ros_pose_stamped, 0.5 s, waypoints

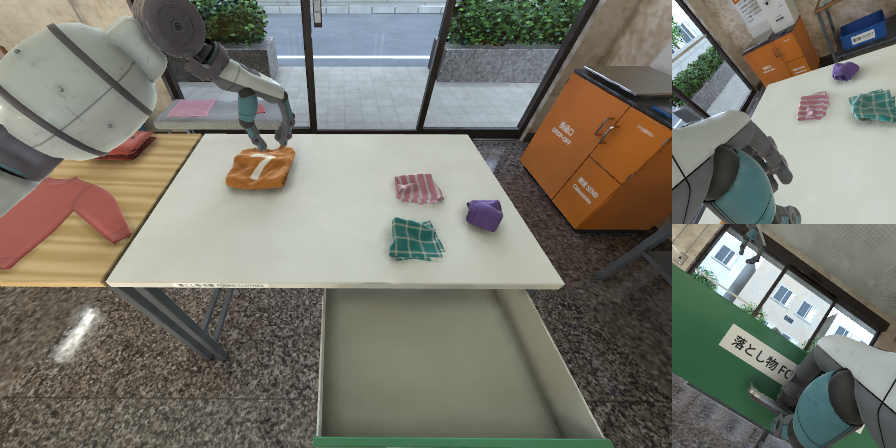R 195 -224 682, 68 0 -73, 73 0 68, 0, tips 23 51 152, 30 70 154, 6 70 155. L 760 148 1061, 0 0 -100, -57 82 0, 27, tips 21 -34 153, 30 -82 154, 5 -82 154. Base. Head 0 48. Camera 222 0 1373, 67 0 -74, 0 -100 0
right_pose: {position: {x: 0.1952, y: -0.2244, z: 0.6820}, orientation: {x: 0.659, y: 0.658, z: 0.257, w: 0.258}}
right_gripper: {position: 0.0000}
right_thumb: {thumb_x: 0.0227, thumb_y: 0.0505, thumb_z: 0.1520}
right_index: {index_x: 0.0296, index_y: 0.0703, index_z: 0.1545}
right_middle: {middle_x: 0.0062, middle_y: 0.0700, middle_z: 0.1550}
left_pose: {position: {x: 0.7603, y: 0.1482, z: 1.0611}, orientation: {x: 0.296, y: -0.955, z: -0.001, w: 0.001}}
left_gripper: {position: 0.0273}
left_thumb: {thumb_x: 0.0214, thumb_y: -0.0340, thumb_z: 0.1532}
left_index: {index_x: 0.0296, index_y: -0.0817, index_z: 0.1543}
left_middle: {middle_x: 0.0054, middle_y: -0.0817, middle_z: 0.1541}
base: {forward: 0.0000, left: 0.0000, turn_left: 0.000}
head: {pan: 0.003, tilt: 0.838}

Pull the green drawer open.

right_pose: {position: {x: 0.1800, y: -0.2235, z: 0.6855}, orientation: {x: 0.664, y: 0.662, z: 0.244, w: 0.246}}
right_thumb: {thumb_x: 0.0256, thumb_y: 0.0789, thumb_z: 0.1386}
right_index: {index_x: 0.0290, index_y: 0.0487, index_z: 0.1449}
right_middle: {middle_x: 0.0067, middle_y: 0.0576, middle_z: 0.1487}
left_pose: {position: {x: 0.7590, y: 0.1485, z: 1.0621}, orientation: {x: 0.296, y: -0.955, z: 0.000, w: 0.001}}
left_gripper: {position: 0.0275}
left_thumb: {thumb_x: 0.0214, thumb_y: -0.0338, thumb_z: 0.1531}
left_index: {index_x: 0.0296, index_y: -0.0819, index_z: 0.1544}
left_middle: {middle_x: 0.0054, middle_y: -0.0817, middle_z: 0.1540}
